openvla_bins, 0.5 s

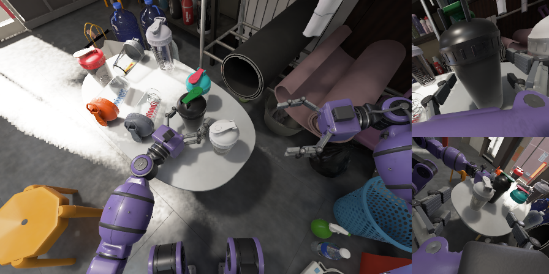R 215 -23 490, -95 13 28, -4 -95 31, 127. L -44 -81 626, 58 -71 39, 81 55 -22, 114. Camera 1026, 0 -47 -88

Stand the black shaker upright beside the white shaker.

128 128 128 128 128 128 255 92 163 90 128 128 128 228
